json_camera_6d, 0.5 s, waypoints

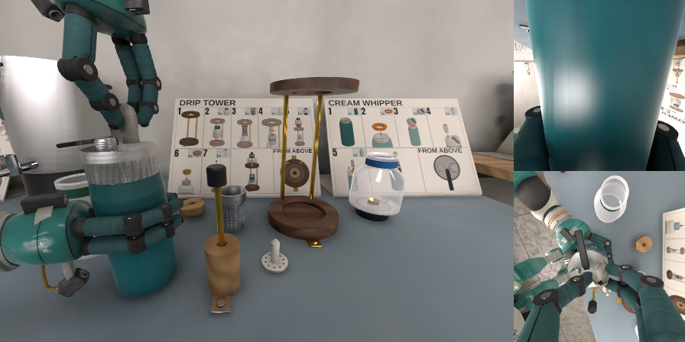R -158 -69 234, 0 96 30, 12 -29 95, 14, tips 0 -16 145, 12 16 146, -12 13 146. L -123 49 273, 86 -15 50, -52 -26 82, 32, tips 0 27 144, 12 -23 144, -12 -23 145. Base. Head -10 17. Camera 229, 0 -95 -30
{"right": {"position": [-0.158, -0.069, 0.234], "rotation": [-0.993, -0.030, 0.112, 0.116, -0.294, 0.949], "gripper": 0.014, "thumb": [0.000, -0.016, 0.145], "index": [0.012, 0.016, 0.146], "middle": [-0.012, 0.013, 0.146]}, "left": {"position": [-0.123, 0.049, 0.273], "rotation": [-0.011, 0.954, 0.299, -0.517, -0.261, 0.815], "gripper": 0.032, "thumb": [0.000, 0.027, 0.144], "index": [0.012, -0.023, 0.144], "middle": [-0.012, -0.023, 0.145]}, "base": [0.000, 0.000, 0.000], "head": [-0.176, 0.301]}

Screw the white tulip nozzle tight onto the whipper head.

{"right": {"position": [-0.159, -0.068, 0.234], "rotation": [-0.821, -0.164, 0.547, 0.571, -0.244, 0.784], "gripper": 0.000, "thumb": [0.000, -0.002, 0.139], "index": [0.012, 0.006, 0.143], "middle": [-0.012, 0.006, 0.143]}, "left": {"position": [-0.121, 0.050, 0.273], "rotation": [-0.013, 0.955, 0.296, -0.515, -0.260, 0.817], "gripper": 0.018, "thumb": [0.000, 0.002, 0.134], "index": [0.012, -0.015, 0.143], "middle": [-0.012, -0.013, 0.144]}, "base": [0.000, 0.000, 0.000], "head": [-0.177, 0.301]}
